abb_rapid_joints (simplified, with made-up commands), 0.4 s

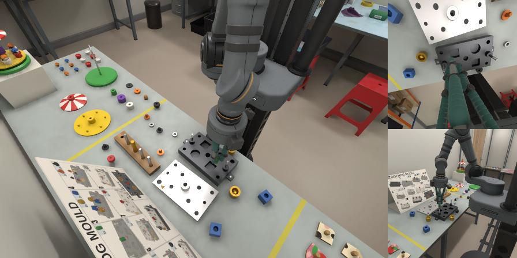R joints 8 -53 18 142 -8 23 12, 385 141 104, 1 -1 -100, 50 -87 1, 16. Torso joints 768. Base. Camera 694 293 657, -48 -41 -78, -67 74 3
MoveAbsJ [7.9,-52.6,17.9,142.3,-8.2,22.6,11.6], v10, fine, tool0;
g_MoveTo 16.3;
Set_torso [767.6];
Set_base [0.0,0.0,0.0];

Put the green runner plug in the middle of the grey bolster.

MoveAbsJ [25.7,-70.7,23.6,145.6,-6.1,12.8,15.0], v200, fine, tool0;
g_MoveTo 8.8;
Set_base [0.0,-0.1,0.0];
